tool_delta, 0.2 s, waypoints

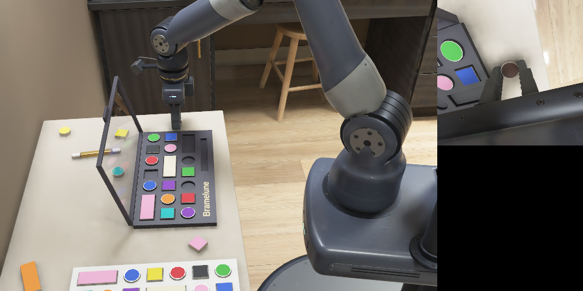R -108 765 1017, 0 100 0, -4 0 100, 26. Base. Camera 781, -1 64 77, 100 1 0

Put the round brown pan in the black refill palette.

R500500499500500500496
